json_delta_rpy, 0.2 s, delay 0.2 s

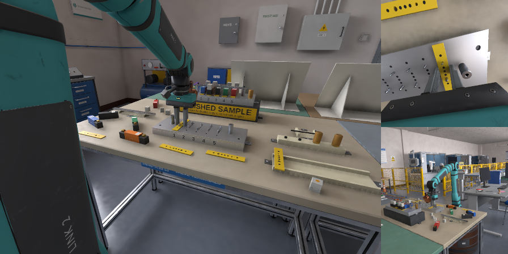R 625 98 842, 0 0 -100, 0 100 0, 24. Base. Camera 24 -192 1107, 85 35 -39, 38 -92 1

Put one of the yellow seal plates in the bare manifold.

{"arm": {"position": {"x": 0.0, "y": 0.3, "z": 5.9}, "grip": 0.34}}
